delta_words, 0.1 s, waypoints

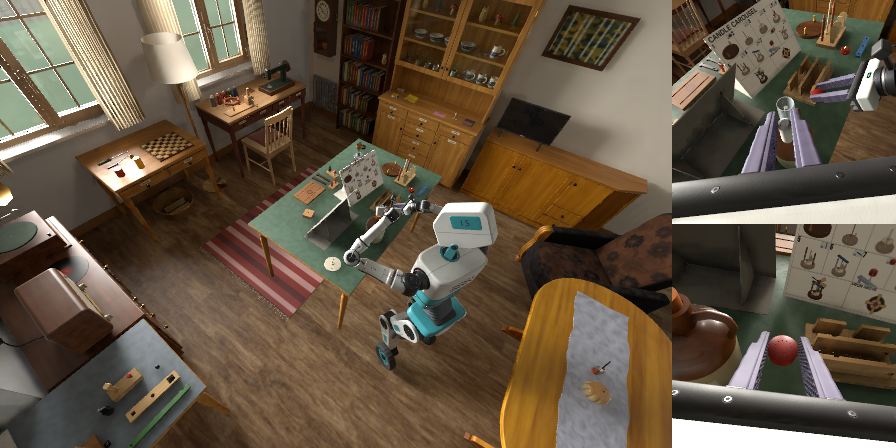R 464 1400 1349, -65 60 47, 59 0 81, 41. L 354 1210 1164, 3 62 78, 100 0 -4, 19. Base. Camera 1589, 4 76 65, 100 -6 0

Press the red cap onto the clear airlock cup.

R right 15 up 25 near 10 ccw 1 close 10 L down 2 away 3 cw 1 close 19 B500500500
